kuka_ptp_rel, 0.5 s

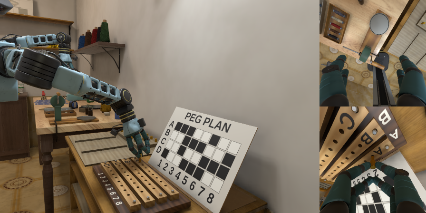R joints 97 112 -117 110 -127 65 170, 315 -619 81, 15 -41 -90, 94 35 0, 7, tips 19 -11 130, 19 12 131, -19 6 128, -19 -5 128. L joints 117 31 -97 88 -67 97 -32, 480 110 340, 0 0 -100, 0 -100 0, 112, tips 19 66 131, 19 -66 131, -19 -66 131, -19 66 131. Torso joints 663. Base. Camera -326 -1101 383, 83 54 -15, 55 -84 4

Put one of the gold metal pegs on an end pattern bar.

R: PTP_REL {A1 -0.66, A2 -1.19, A3 -1.87, A4 -1.16, A5 -0.79, A6 -2.19, A7 1.57}
R: GRIP(0.0)
R: SET_thumb({thumb_x 0.0, thumb_y -0.3, thumb_z 0.9})
R: SET_index({index_x 0.0, index_y -1.2, index_z -1.0})
L: PTP_REL {A1 -0.01, A2 -0.03, A3 0.00, A4 -0.05, A5 -0.01, A6 0.00, A7 -0.02}
